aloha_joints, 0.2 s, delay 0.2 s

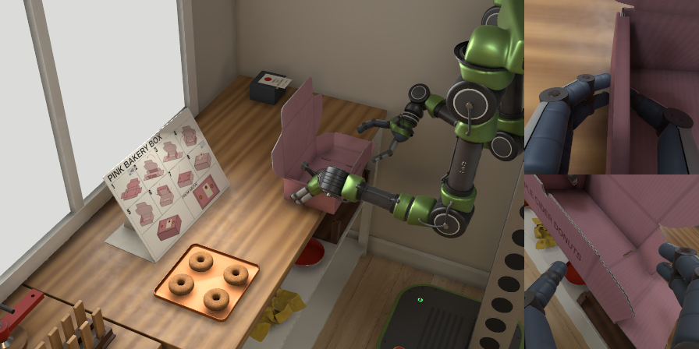R joints 23 -20 117 52 -104 -9, 427 -159 99, 74 53 -42, 68 -57 46, 101, tips 0 -60 146, 12 59 147, -12 58 147. L joints -3 -7 100 47 -61 63, 566 127 30, 68 -3 -74, -4 -100 0, 3, tips 0 13 143, 12 -7 145, -12 -7 145. Torso joints 627. Base. Camera -68 1696 1414, 35 -71 -61, -90 -44 0
[-0.051, -0.116, 1.746, 0.820, -1.057, 1.096, 0.03, 0.000, 0.013, 0.143, 0.012, -0.007, 0.145, -0.012, -0.007, 0.145, 0.394, -0.356, 2.042, 0.905, -1.820, -0.158, 0.80, 0.000, -0.060, 0.146, 0.012, 0.059, 0.147, -0.012, 0.058, 0.147, 0.627, 0.000, 0.000, 0.000]

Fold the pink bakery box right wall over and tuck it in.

[-0.052, -0.124, 1.731, 0.836, -1.026, 1.059, 0.00, 0.000, -0.007, 0.132, 0.012, 0.010, 0.137, -0.012, 0.010, 0.137, 0.604, -0.251, 1.883, 0.816, -1.903, -0.437, 0.89, 0.000, -0.065, 0.146, 0.012, 0.064, 0.147, -0.012, 0.064, 0.147, 0.626, 0.000, 0.000, 0.000]
